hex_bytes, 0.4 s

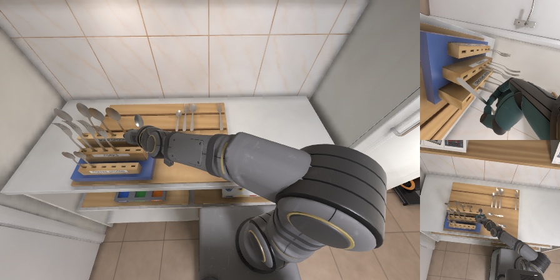R -230 427 356, -11 55 83, -99 0 -13, 0, tips 15 30 89, 16 45 91, 6 37 56. Base. Head -2 53. Camera 594, 0 80 60, 100 0 0

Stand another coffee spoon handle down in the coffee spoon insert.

859B335D37474937C8FFF800800800800800800800800800800800800800800
